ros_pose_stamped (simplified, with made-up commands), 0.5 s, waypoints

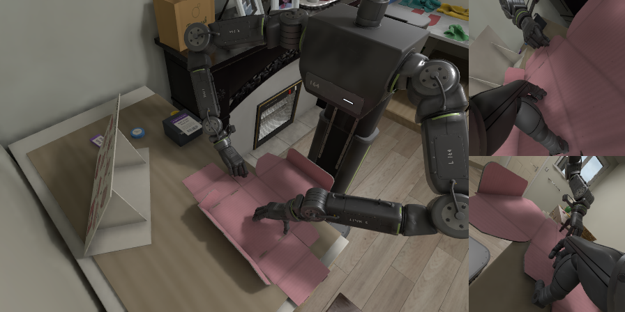R 352 -151 19, 2 23 -97, 7 97 23, 29, tips 14 10 92, 13 65 91, 5 37 62, -8 34 56, -18 33 50. L 416 67 21, 18 2 -98, -21 98 -2, 81, tips 13 10 102, 18 -89 104, 3 -89 105, -10 -90 103, -24 -88 86. Base. Camera 824 305 824, -48 -48 -73, -73 69 2
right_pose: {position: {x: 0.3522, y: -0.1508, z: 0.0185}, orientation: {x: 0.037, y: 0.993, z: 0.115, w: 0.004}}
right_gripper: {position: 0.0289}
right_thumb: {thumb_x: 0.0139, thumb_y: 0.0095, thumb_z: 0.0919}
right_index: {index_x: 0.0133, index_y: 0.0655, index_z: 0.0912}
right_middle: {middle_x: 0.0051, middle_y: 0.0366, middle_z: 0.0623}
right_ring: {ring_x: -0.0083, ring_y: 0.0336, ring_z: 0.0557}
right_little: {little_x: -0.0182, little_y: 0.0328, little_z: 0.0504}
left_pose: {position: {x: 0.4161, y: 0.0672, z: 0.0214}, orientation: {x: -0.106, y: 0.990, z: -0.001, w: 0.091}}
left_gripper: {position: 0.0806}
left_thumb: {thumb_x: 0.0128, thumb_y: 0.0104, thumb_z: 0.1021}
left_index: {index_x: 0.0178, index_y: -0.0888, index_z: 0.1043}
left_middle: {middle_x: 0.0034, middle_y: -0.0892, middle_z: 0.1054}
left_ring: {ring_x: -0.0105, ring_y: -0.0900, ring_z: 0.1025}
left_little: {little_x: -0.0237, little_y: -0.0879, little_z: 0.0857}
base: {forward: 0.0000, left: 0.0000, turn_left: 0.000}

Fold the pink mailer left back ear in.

right_pose: {position: {x: 0.3523, y: -0.1294, z: 0.0549}, orientation: {x: 0.033, y: 0.988, z: 0.151, w: 0.006}}
right_gripper: {position: 0.0106}
right_thumb: {thumb_x: 0.0146, thumb_y: 0.0178, thumb_z: 0.0886}
right_index: {index_x: 0.0131, index_y: 0.0650, index_z: 0.0913}
right_middle: {middle_x: 0.0051, middle_y: 0.0368, middle_z: 0.0629}
right_ring: {ring_x: -0.0091, ring_y: 0.0337, ring_z: 0.0553}
right_little: {little_x: -0.0180, little_y: 0.0328, little_z: 0.0505}
left_pose: {position: {x: 0.4150, y: 0.0671, z: 0.0140}, orientation: {x: -0.107, y: 0.990, z: 0.001, w: 0.087}}
left_thumb: {thumb_x: 0.0159, thumb_y: 0.0069, thumb_z: 0.1027}
left_index: {index_x: 0.0179, index_y: -0.0888, index_z: 0.1047}
left_middle: {middle_x: 0.0043, middle_y: -0.0911, middle_z: 0.1060}
left_ring: {ring_x: -0.0104, ring_y: -0.0900, ring_z: 0.1025}
left_little: {little_x: -0.0236, little_y: -0.0881, little_z: 0.0858}
base: {forward: 0.0000, left: 0.0001, turn_left: 0.000}
